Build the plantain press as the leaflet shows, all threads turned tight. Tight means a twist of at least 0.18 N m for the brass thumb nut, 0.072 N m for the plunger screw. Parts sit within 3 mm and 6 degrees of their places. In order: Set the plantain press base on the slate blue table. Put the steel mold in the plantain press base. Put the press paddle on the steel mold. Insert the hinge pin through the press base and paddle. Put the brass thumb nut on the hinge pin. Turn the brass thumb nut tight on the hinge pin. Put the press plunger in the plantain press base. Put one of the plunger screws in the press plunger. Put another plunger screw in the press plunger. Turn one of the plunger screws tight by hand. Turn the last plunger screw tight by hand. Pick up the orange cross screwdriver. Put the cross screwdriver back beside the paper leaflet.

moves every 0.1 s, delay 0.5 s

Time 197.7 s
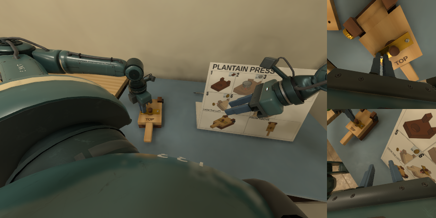C548 R559570314452580536562502578038e615519226 L477601338500600499555499416008e405531325 E542548

L500500500500438500500
L500500500500438500500
L500500500500438500500
L500500500500439500500
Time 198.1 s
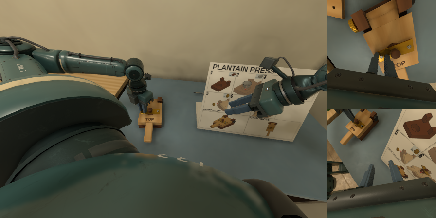C548 R559570314452580536562502578038e615519226 L477601338500600499586500448016e405531325 E542548

L500500500500438500500
L500500500500438500500e498503500
L500500500500438500500
L500499500500439500500
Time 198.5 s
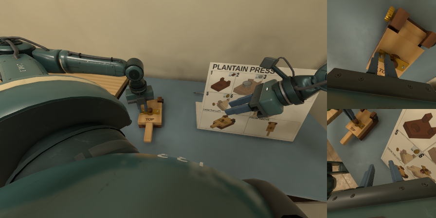C548 R559570314452580536562502578038e615519226 L477601338500600499590501544016e405531325 E542548

L500500499500438500500
L500500500500439500500
L500500500500439500500
L500500500500438500500
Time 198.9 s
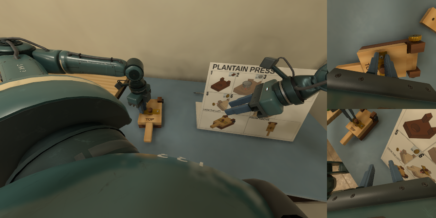C548 R559570314452580536562502578038e615519226 L477601338500600499533501594016e405531325 E542548

L500500500500439500500
L500500500500438500500
L500500500500438500500
L500500500500439500500
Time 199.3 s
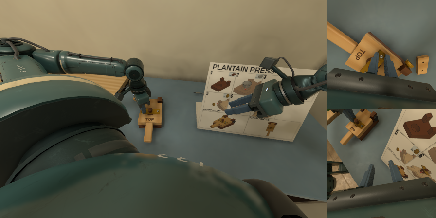C548 R559570314452580536562502578038e615519226 L477601338499600499438500578016e405531325 E542548

L500500500501439500500
L500500500501438500500
L500500500500438499500
L500500500500438499500
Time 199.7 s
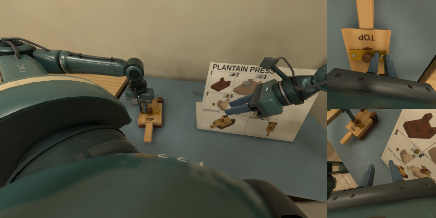C548 R559570314452580536562502578038e615519226 L477601338499600499400499500016e405531325 E542548

L500500500500443500500
L500500500500464500500
L500500500500486500500
hold
